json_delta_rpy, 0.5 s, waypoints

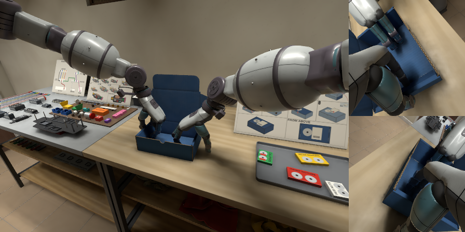R 634 -99 877, 1 -8 -100, -7 99 -8, 100, tips 22 -2 153, 30 118 154, 5 118 154. L 648 109 895, 2 36 -93, -9 93 35, 11, tips 22 -34 152, 24 -76 152, 9 -56 79. Base. Camera 116 -264 1279, 82 38 -43, 40 -92 -4

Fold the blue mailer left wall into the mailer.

{"right": {"position": {"x": 0.3, "y": -6.6, "z": -13.9}, "rotation": {"roll": -2.7, "pitch": 1.0, "yaw": -0.4}, "grip": 0.81, "thumb": {"thumb_x": 0.1, "thumb_y": -0.1, "thumb_z": 0.0}, "index": {"index_x": -0.3, "index_y": 0.0, "index_z": 0.7}, "middle": {"middle_x": 1.3, "middle_y": -8.0, "middle_z": 3.0}}, "left": {"position": {"x": 1.0, "y": 2.6, "z": -8.0}, "rotation": {"roll": -0.8, "pitch": 0.3, "yaw": -0.3}, "grip": 0.00, "thumb": {"thumb_x": 4.1, "thumb_y": -29.6, "thumb_z": -10.1}, "index": {"index_x": 4.0, "index_y": 21.1, "index_z": -6.9}, "middle": {"middle_x": 0.0, "middle_y": 0.2, "middle_z": 0.3}}}
